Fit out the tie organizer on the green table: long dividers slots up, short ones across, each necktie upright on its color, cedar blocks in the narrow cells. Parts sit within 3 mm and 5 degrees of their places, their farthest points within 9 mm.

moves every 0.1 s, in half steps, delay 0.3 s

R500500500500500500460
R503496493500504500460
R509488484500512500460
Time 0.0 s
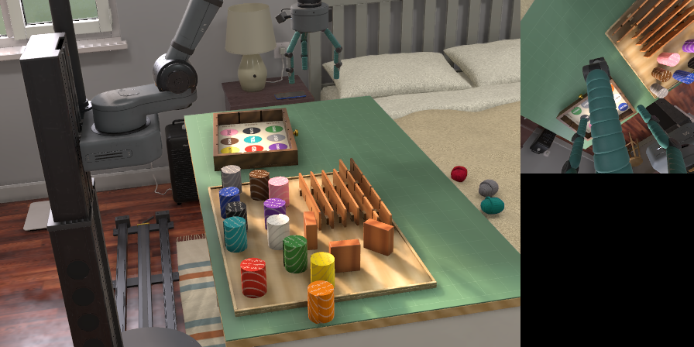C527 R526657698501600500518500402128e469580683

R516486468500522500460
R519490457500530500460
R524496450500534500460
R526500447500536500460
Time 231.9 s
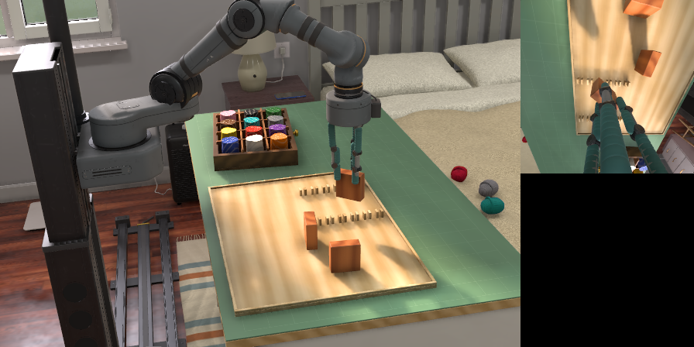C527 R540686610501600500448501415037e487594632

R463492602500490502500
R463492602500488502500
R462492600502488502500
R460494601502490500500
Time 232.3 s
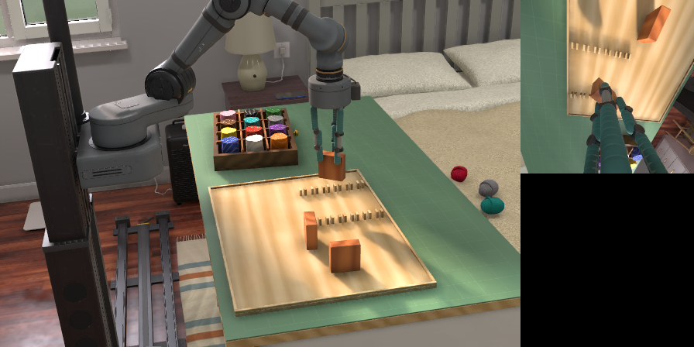C527 R531684632501600500455500411037e478587647

R462494600500490500500
R463494602500488502500e462496559
R463496602500488502500
R462496600500490500500
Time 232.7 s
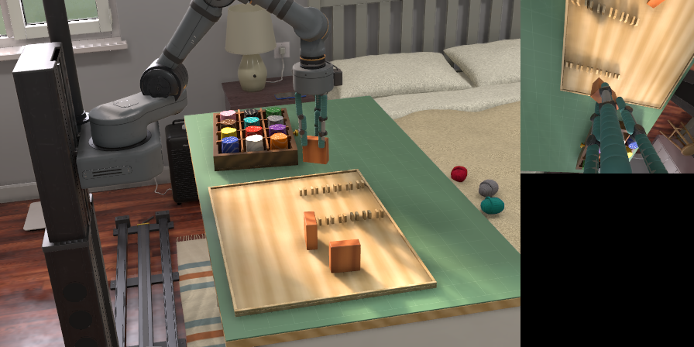C527 R523682655502600500463501407037e469583660

R462496600500490500500
R462496600502488500500
R463496602502488500500
R461498603500488502500
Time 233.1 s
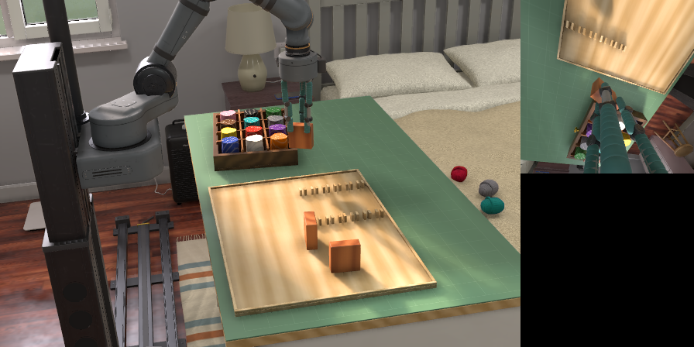C527 R515682677501600500471500404037e461582672

R460498601500488502500
R464498600502490500500
R462498600502490500500
R463498602502488500500
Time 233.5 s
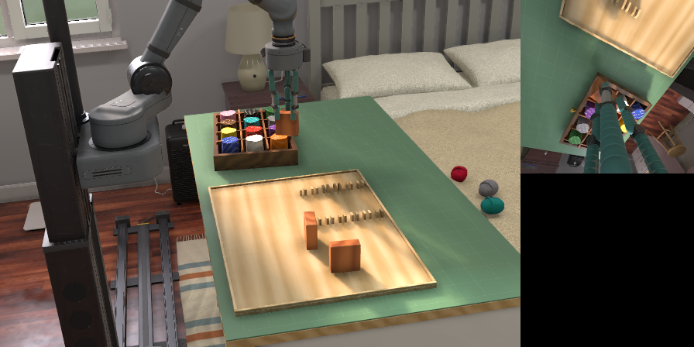C527 R506681700501600500480500402037e455582683

R463500602500488500500
R463502602500490500500
R463500602502490500500
R463500602502488500500
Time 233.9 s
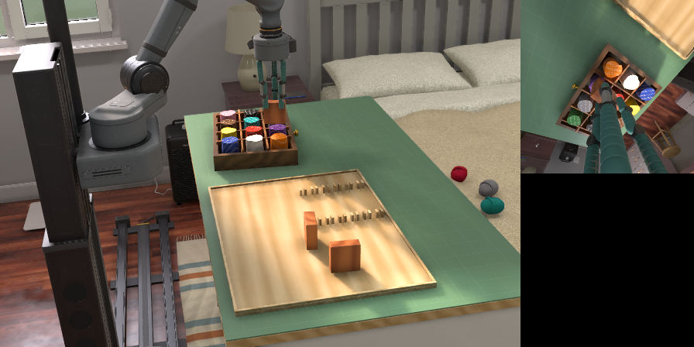C527 R498681723501600500488500401037e451585694

R462502600502488500500
R464504600502488500500
R465504602502488500500
R467504595502490500500
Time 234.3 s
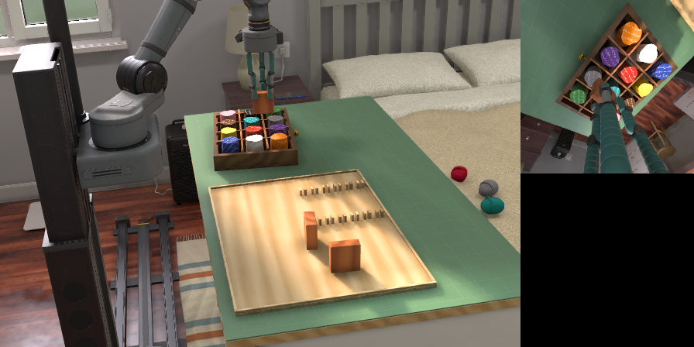C527 R490681745501600500496500400037e449590706

R471506584502492500500
R479512562502494500500
R485518542502496500500
R494522522
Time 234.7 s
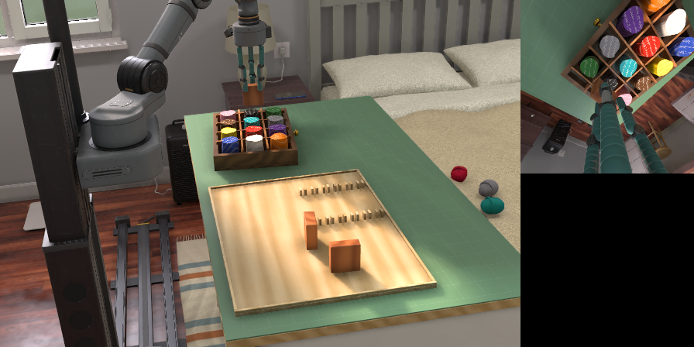C527 R482682766501600500504500400037e448600718

R499524506502498500500
R500516500
hold
R500500498
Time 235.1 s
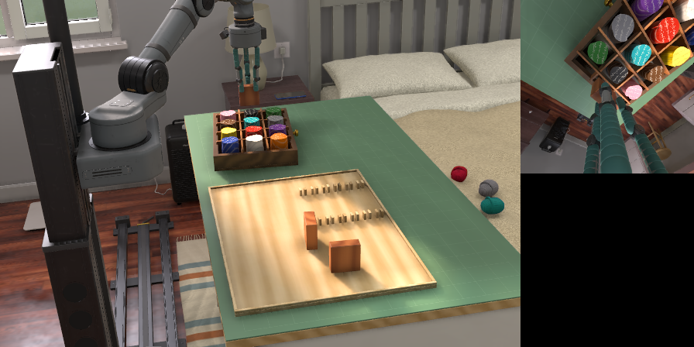C527 R480687772501600500506500400037e448605723

hold
hold
hold
hold
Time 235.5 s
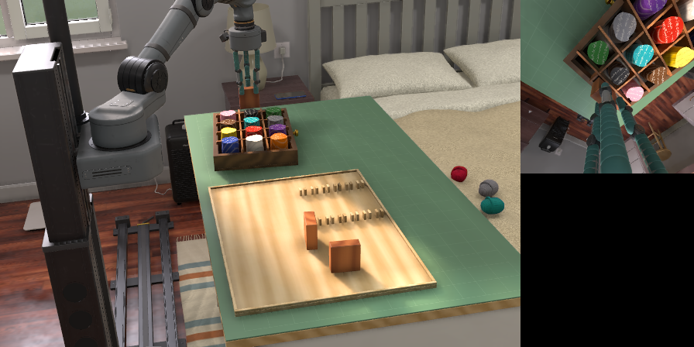C527 R480688772501600501506501400037e447604722

R500502502
R500506502
R498510502
R498512502
R500510502
R500510500
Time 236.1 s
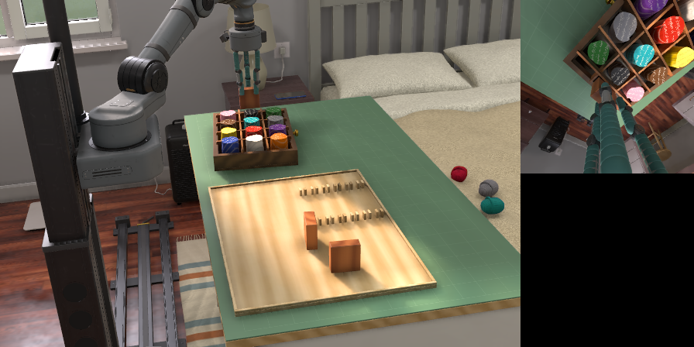C527 R480689772501600501506501400037e447605723

R500510498
R500510498
R500510498e497506503
R500510498e495510507
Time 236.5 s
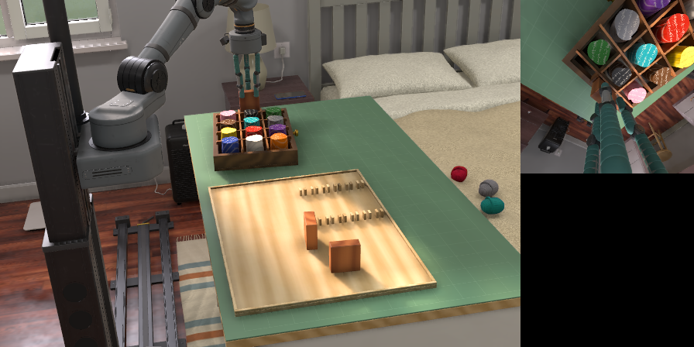C527 R480691772501600501506501400037e448606723

R500510500e497508505
R500510500e501506506
R500512500500500500504e503504503
R500510500
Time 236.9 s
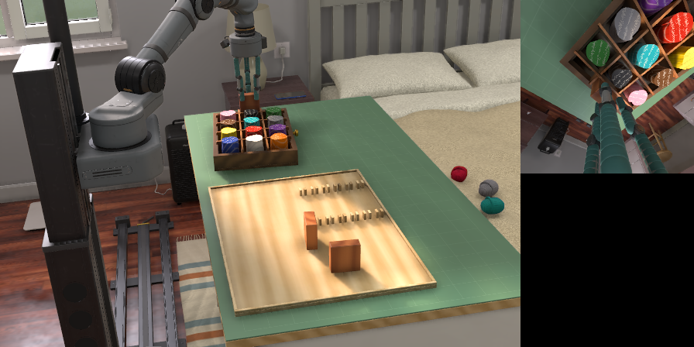C527 R480693772501600501506501400037e447607724

R500510500
R500510500
R500510500
R500510500
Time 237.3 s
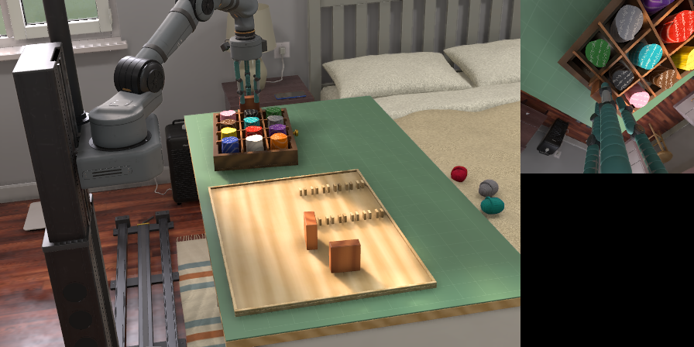C527 R480696772501600501506501400037e447608724

R500512500
R500512500
R500510500
R500508500
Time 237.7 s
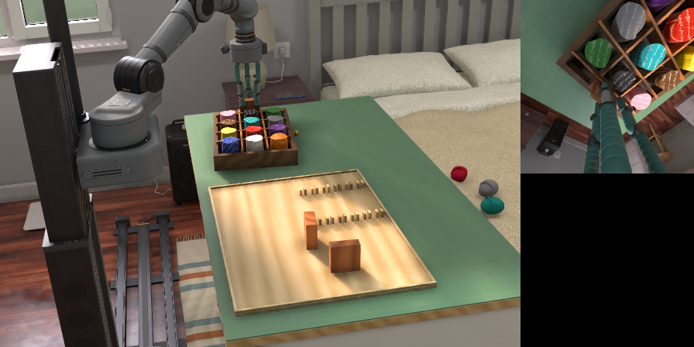C527 R480698772501600501506501400037e447609725

R500510500
R500510500
R500510500
R500510500
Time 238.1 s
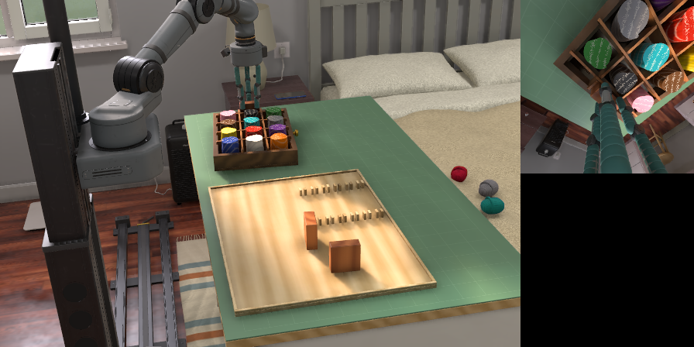C527 R480701772501600501506501400037e447610725

R500510500
hold
hold
R500502500500500500510
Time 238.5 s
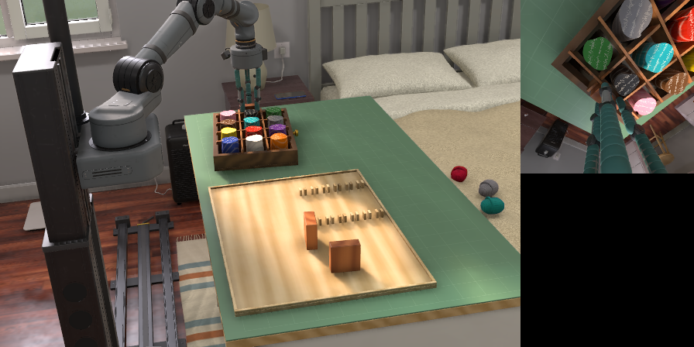C527 R480703772501600501506501400037e448611725

R500502500500500500509
hold
hold
R500498500
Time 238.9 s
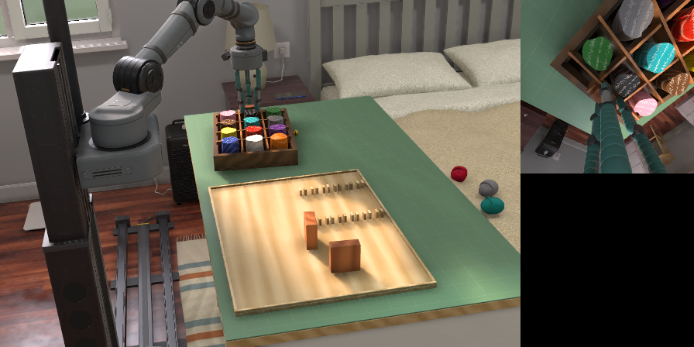C527 R480704772500600501506501400041e448611725

hold
hold
R500476500
R501454496500500500506
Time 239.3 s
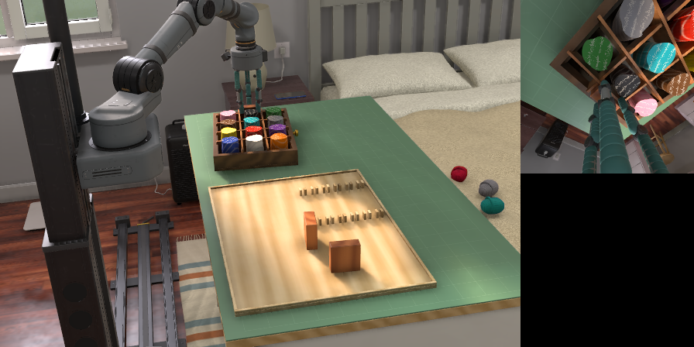C527 R480704772501600501506501400046e448611725

R507458474
R511474446
R520486420
R524490401
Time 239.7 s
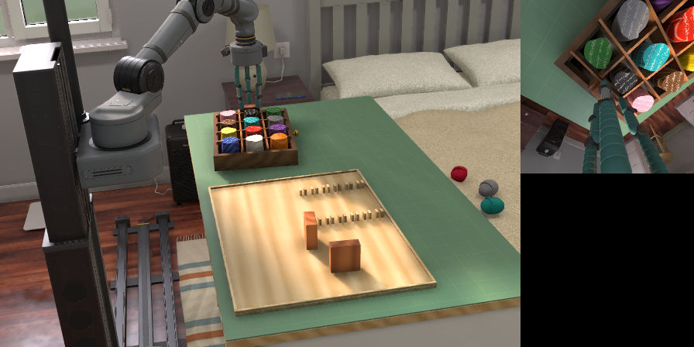C527 R480697771501600501506501400049e447606723

R526494392
R526496392498498500500
R526496392
R526496392e506472443
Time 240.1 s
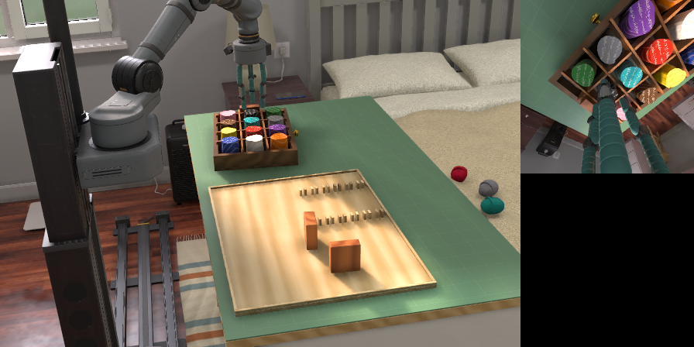C527 R485694753501600501506501400052e448594711

R528498392e509478445
R526498392e513480448
R528498392498500502500e515480446
R528498392
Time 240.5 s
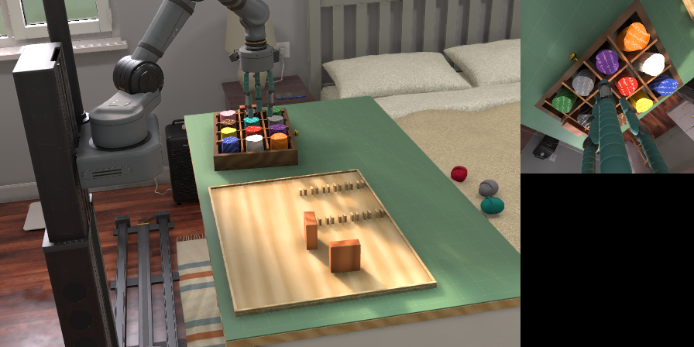C527 R491694729501600501507501400052e449587697

R528498392
R526498394498498500500
R526500394
R526500394
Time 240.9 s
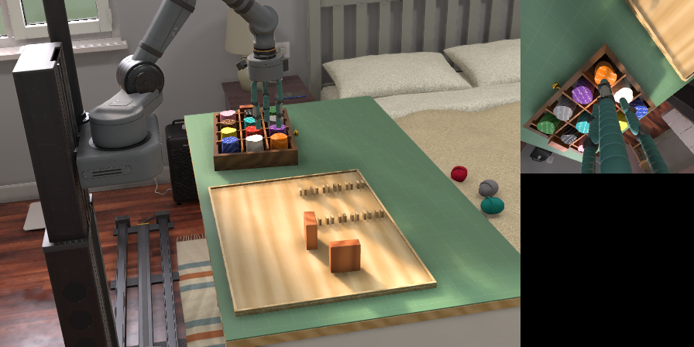C527 R497693705500600501507501400052e453583685

R528500392
R528498392
R526500392
R526500394
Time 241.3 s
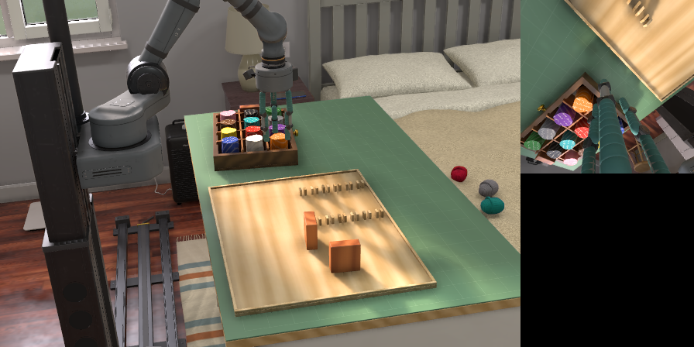C527 R502693681500600501508501400052e458581673

R528500394
R528500394
R528500392500498500500
R528500392
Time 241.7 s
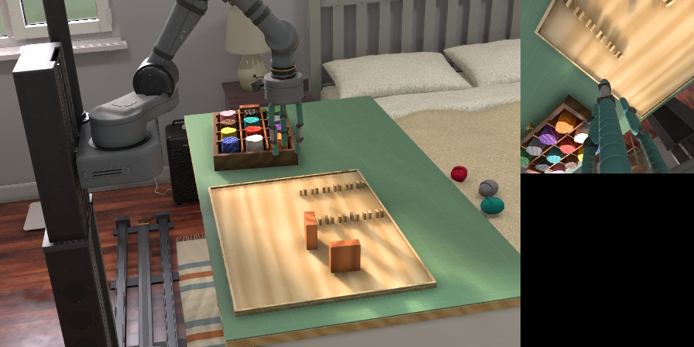C527 R508693657500600501508501400052e464581660

R528502394
R528502394e528516439
R528500394e528522439
R526500392
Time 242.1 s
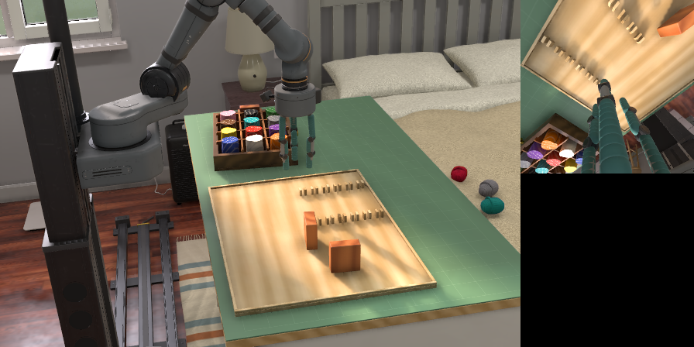C527 R514693633500600501509501400052e471583646

R526502392
R528504392
R530504391
R528502394500498498500
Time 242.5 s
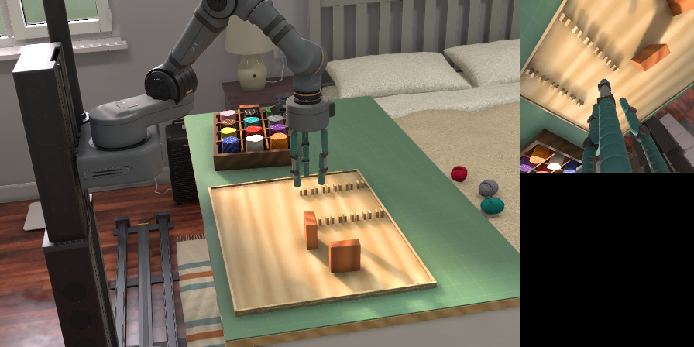C527 R520693609500600501509501400052e477588631

R528502394
R528504392
R528506394
R527506398
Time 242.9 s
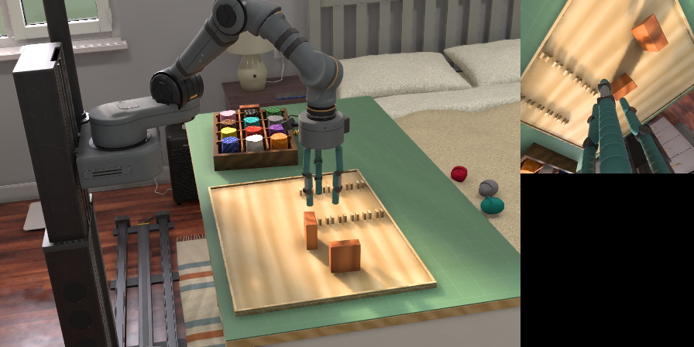C527 R526693585500600501510501401052e484594613

R524506411
R519506426
R514510450
R508514472
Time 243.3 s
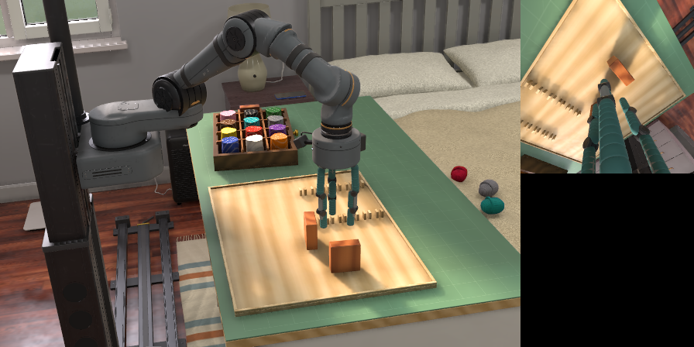C527 R531695562499600501510501401052e489603596

R504510489
R502502498
hold
hold
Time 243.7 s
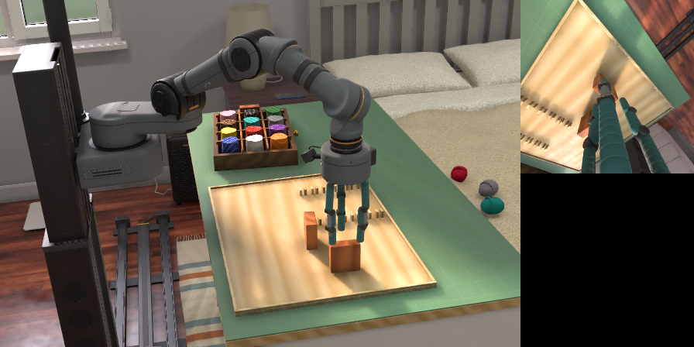C527 R534697553500600501510501401052e491608589

R500500500
hold
hold
R500514500
R500528500500502500500
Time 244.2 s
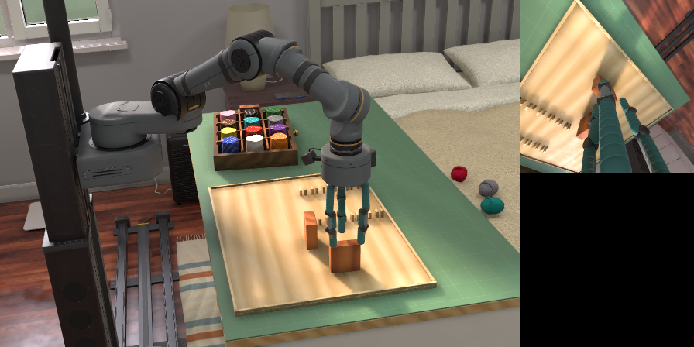C527 R534697552500600500510500401052e490608590

R500532500500504500500
R500524500
R498512498
hold
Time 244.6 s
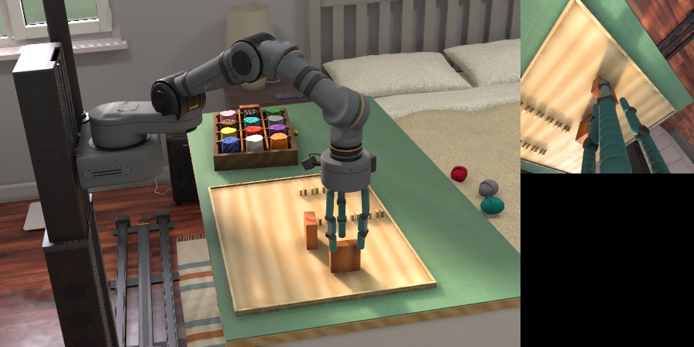C527 R534702553500600501509501400052e491610589

R500500500
R502500502500500500478
hold
hold
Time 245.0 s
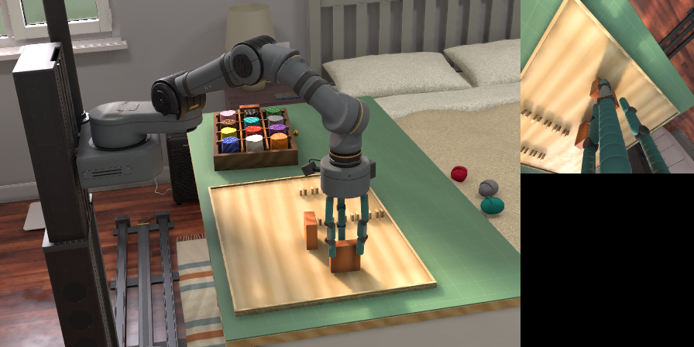C527 R533703552500600500508500400052e491610589

R498500498
hold
R500500500
hold
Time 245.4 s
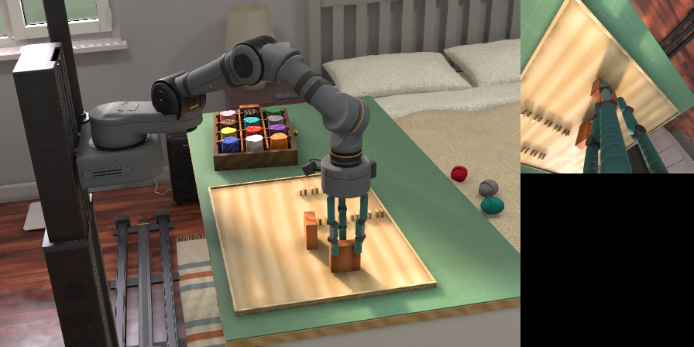C527 R534703553500600500508500400038e491610589

hold
hold
hold
R500474500
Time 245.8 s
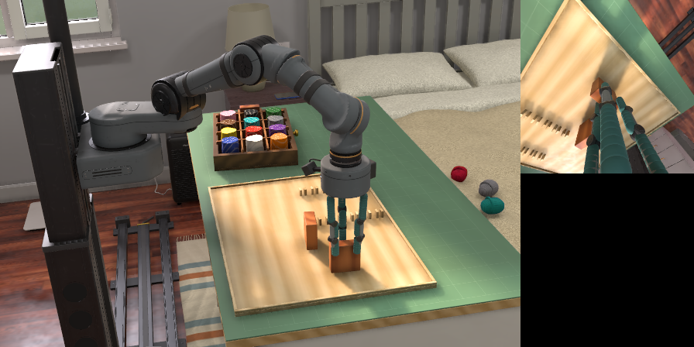C527 R534703553500600500508500400037e491610589

R498448502
R493436514
R486436532
R480442561e479452556
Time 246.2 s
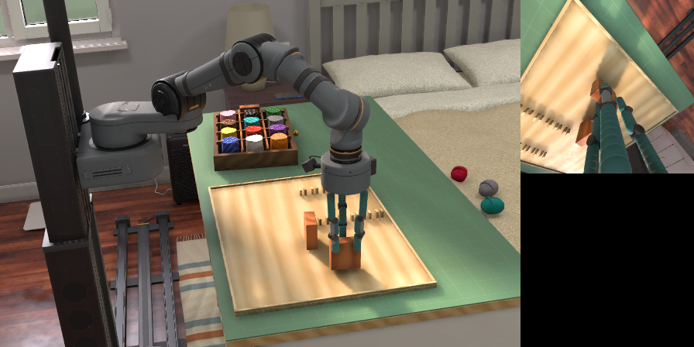C527 R534698553500600500508500400037e490607590

R473452584
R468464599
R465472602
R464478600
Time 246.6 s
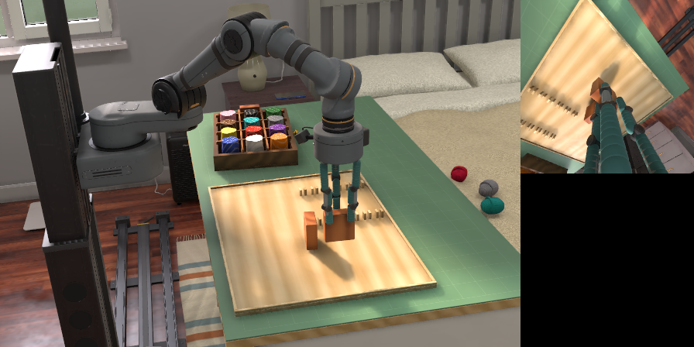C527 R530685564501600500508500400037e485596601

R465480602
R465482604
R465486604
R465488604
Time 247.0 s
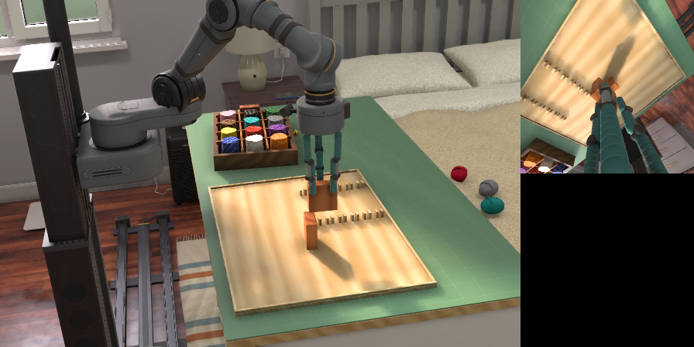C527 R522680587501600500508500400037e476586620

R465488604
R465490602500502502500
R465490602
R465492602
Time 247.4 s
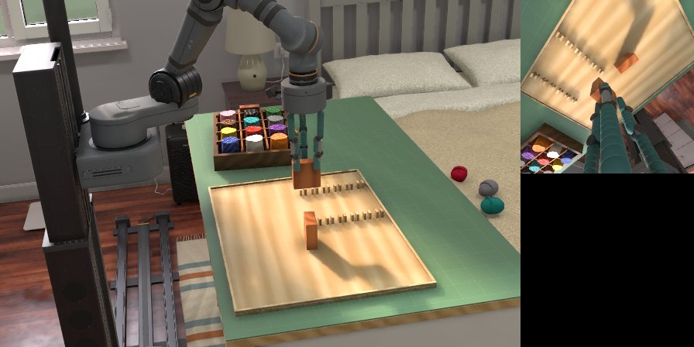C527 R515677609501600500508500400037e467579636

R465494602
R467494601
R467494603
R465494602
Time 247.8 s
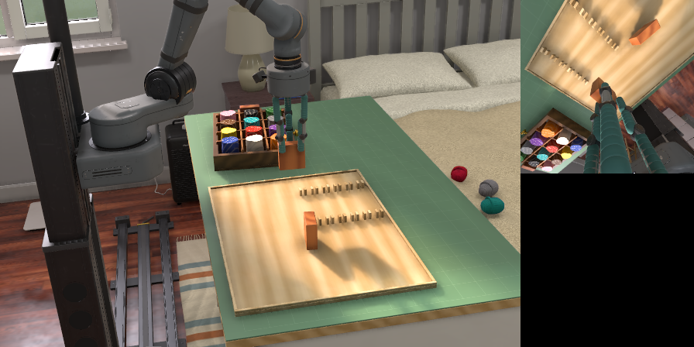C527 R507675632501600500507500400037e457575650

R465496602
R467496601e461500549
R467498601
R465498602
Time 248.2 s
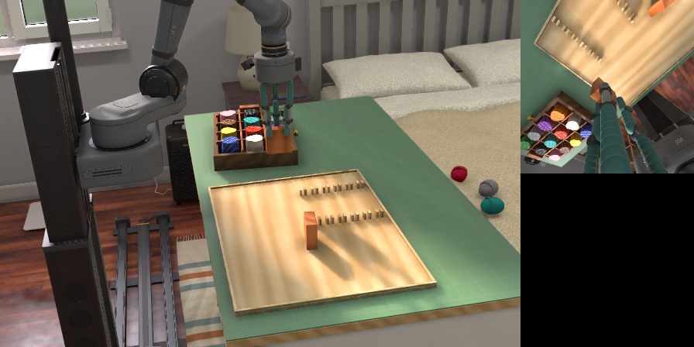C527 R500674655501600500507500400037e447573661

R465498602
R467498601
R467500601502502500504
R467500601
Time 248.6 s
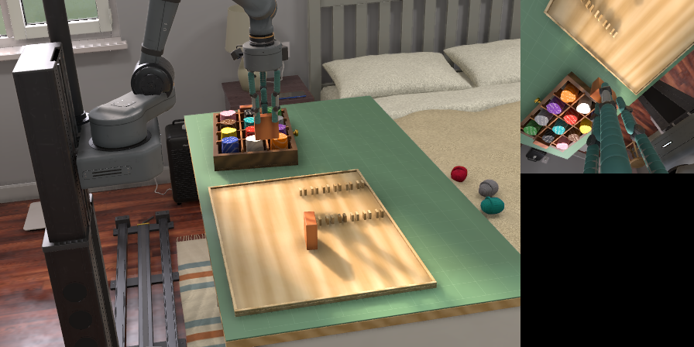C527 R492674678501600500507500400037e439573671

R465502602
R465502602
R467502601
R467504601
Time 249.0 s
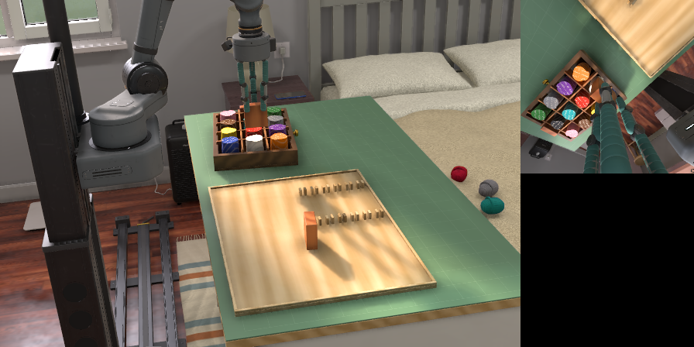C527 R485674700501600500506500400037e435574680

R467506601
R467506601
R467506603
R467508601
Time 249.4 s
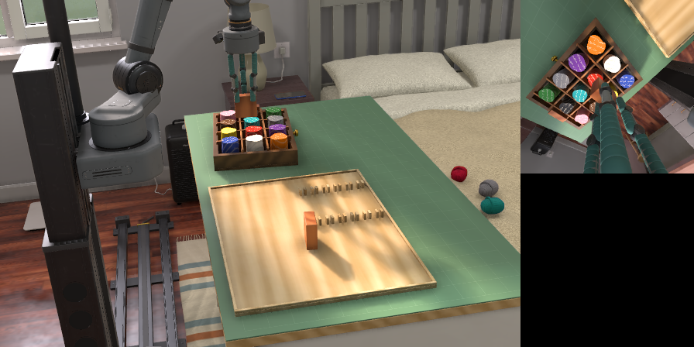C527 R477675723501600500506500400037e434577690

R467510601502500498500
R467512603
R469514601502500500500
R471518592
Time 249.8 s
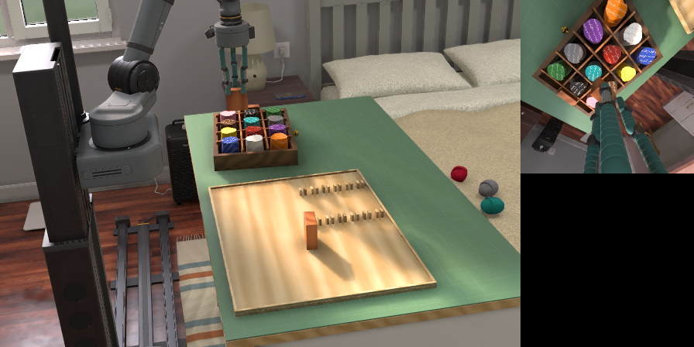C527 R470677746501600500506500400037e433583703

R476524579
R484528557
R491532535e496530528
R499532515
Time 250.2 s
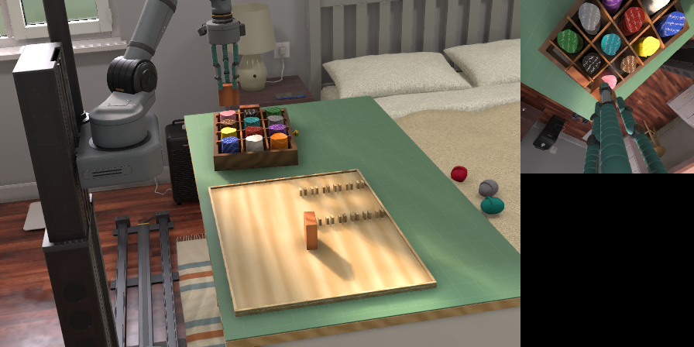C527 R463681766501600500506500400037e433592717

R503528503
R502516500
hold
hold
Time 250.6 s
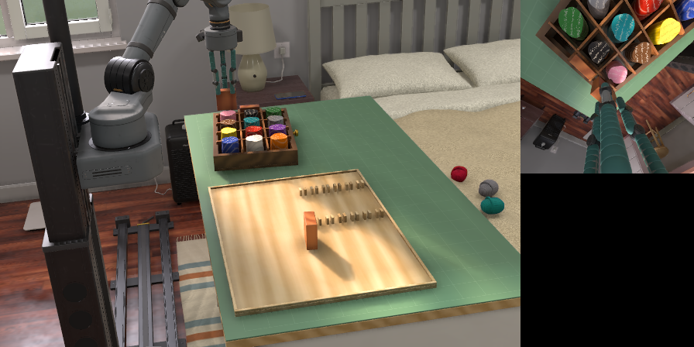C527 R461688771501600501506501400037e432597721

hold
hold
hold
hold
R500502500
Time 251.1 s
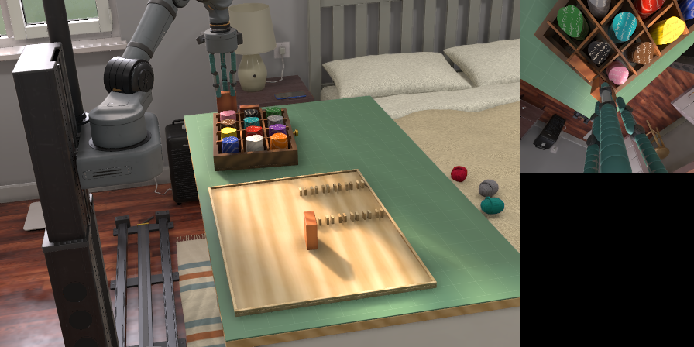C527 R461688771501600501506501400037e432597721

R500508500
R500512500
R500512500
R502510500502500502500
R503508497
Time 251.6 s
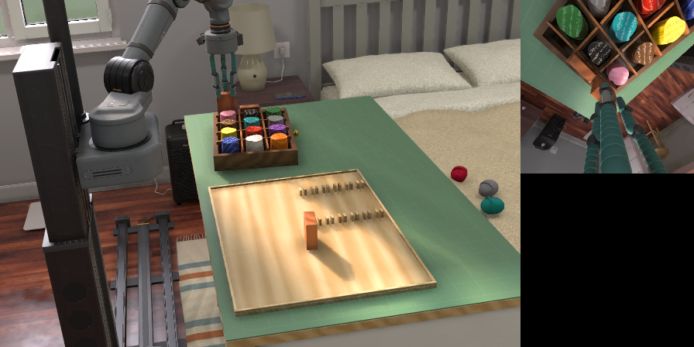C527 R461690771501600501506501400037e433597721

R503508497
R502510500
R500512500
R498510500
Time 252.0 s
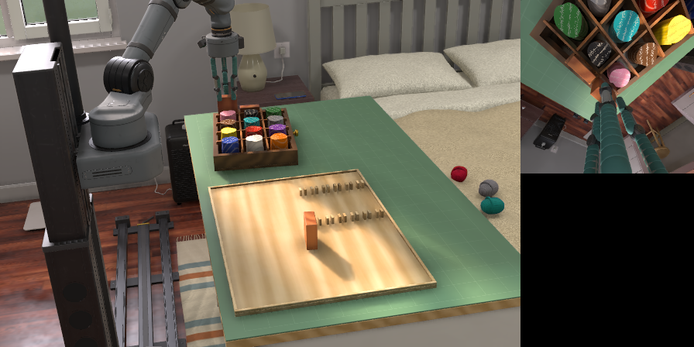C527 R462692770500600502506502400037e433598721

R498510500
R498510500
R500510500
R500510500
